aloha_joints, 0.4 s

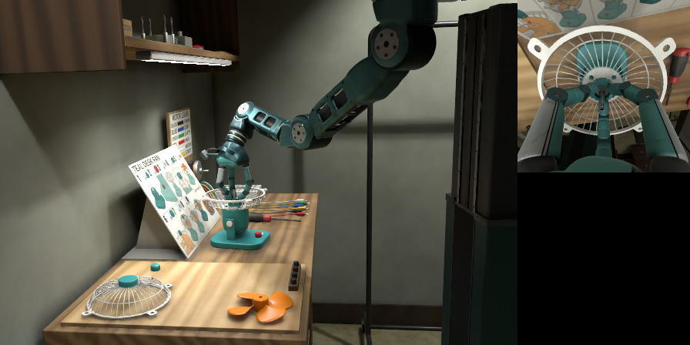R joints 52 48 56 41 -103 96, 466 -378 144, 0 -1 -100, -75 -67 1, 22, tips 0 -20 152, 16 9 152, -17 10 152. Torso joints 772. Base. Camera 383 1102 495, 1 -98 -19, -100 0 -3
[0.903, 0.839, 0.980, 0.712, -1.795, 1.682, 0.15, 0.000, -0.020, 0.152, 0.016, 0.009, 0.152, -0.017, 0.010, 0.152, 0.772, 0.000, 0.000, 0.000]

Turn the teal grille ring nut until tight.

[0.849, 0.632, 1.367, 0.386, -1.420, 2.583, 0.17, 0.000, -0.020, 0.153, 0.019, 0.011, 0.153, -0.017, 0.010, 0.152, 0.772, 0.000, 0.000, 0.000]
